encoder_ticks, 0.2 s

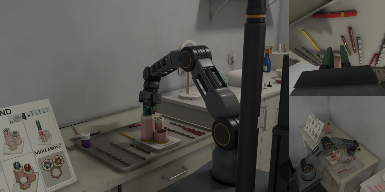R joints 19 37 78 13 75 -7, 553 -126 84, -8 26 -96, -30 -93 -23, 20. Torso joints 333. Base. Camera -386 956 537, 65 -72 -25, -75 -66 -2
2264,2469,2935,2197,2901,1970,20,333,0,0,2048

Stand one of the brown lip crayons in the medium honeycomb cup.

2241,2461,2964,2130,2827,1939,20,333,0,0,2048
